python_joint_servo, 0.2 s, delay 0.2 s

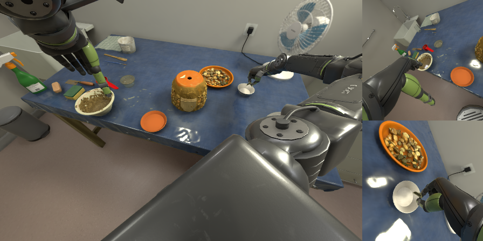R joints 61 101 -90 69 114 -27 -30, 306 -758 859, -6 -19 -98, 97 -26 -1, 0, tips 21 42 123, 19 59 125, 5 41 64, -10 37 59, -23 38 54. L joints 119 12 -84 102 83 -96 89, 422 -43 1149, 0 0 -100, -100 0 0, 96, tips 15 12 123, 21 -106 124, 4 -106 125, -13 -107 122, -28 -104 102. Torso joints 397. Camera 78 -47 1354, 45 -34 -82, -60 -80 0
right.servo_j([1.057, 1.760, -1.575, 1.206, 1.986, -0.475, -0.516])
right.gripper.move(0.000)
right.move_thumb(0.021, 0.042, 0.123)
right.move_index(0.019, 0.059, 0.125)
right.move_middle(0.005, 0.041, 0.064)
right.move_ring(-0.010, 0.037, 0.059)
right.move_little(-0.023, 0.038, 0.054)
left.servo_j([2.075, 0.213, -1.466, 1.785, 1.451, -1.672, 1.560])
left.gripper.move(0.096)
left.move_thumb(0.015, 0.012, 0.123)
left.move_index(0.021, -0.106, 0.124)
left.move_middle(0.004, -0.106, 0.125)
left.move_ring(-0.013, -0.107, 0.122)
left.move_little(-0.028, -0.104, 0.102)
torso.move(0.397)

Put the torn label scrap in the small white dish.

right.servo_j([0.991, 1.775, -1.532, 1.291, 1.324, -0.383, -0.031])
right.move_index(0.022, 0.056, 0.126)
right.move_ring(-0.010, 0.038, 0.059)
left.servo_j([2.074, 0.213, -1.467, 1.787, 1.450, -1.671, 1.562])
